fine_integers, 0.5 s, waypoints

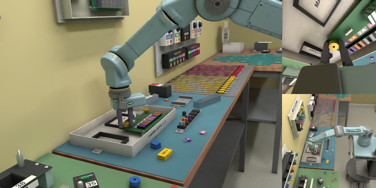R 663 207 31, 0 0 -100, -66 -75 0, 22. Base. Camera 230 855 342, 47 -84 -27, -88 -47 -6
66278,20739,3150,-29357,11072,-37,2245,0,0,0

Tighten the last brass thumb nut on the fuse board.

66422,20568,3149,-28224,13719,-56,1866,0,5,1
